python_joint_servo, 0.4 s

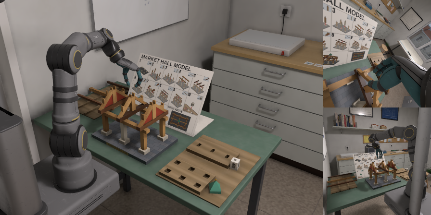R joints -36 6 -10 95 -37 82 97, 448 75 251, 0 -1 -100, 43 -90 1, 24, tips 13 21 104, 18 57 105, 3 58 105. Torso joints 507. Base. Camera -443 -777 803, 69 54 -48, 62 -79 0
arm.servo_j([-0.627, 0.104, -0.176, 1.663, -0.641, 1.427, 1.689])
arm.gripper.move(0.024)
arm.move_thumb(0.013, 0.021, 0.104)
arm.move_index(0.018, 0.057, 0.105)
arm.move_middle(0.003, 0.058, 0.105)
torso.move(0.507)
base.move(0.000, 0.000, 0.000)

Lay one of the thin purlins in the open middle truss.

arm.servo_j([-0.695, 0.245, -0.077, 1.564, -0.644, 1.266, 1.561])
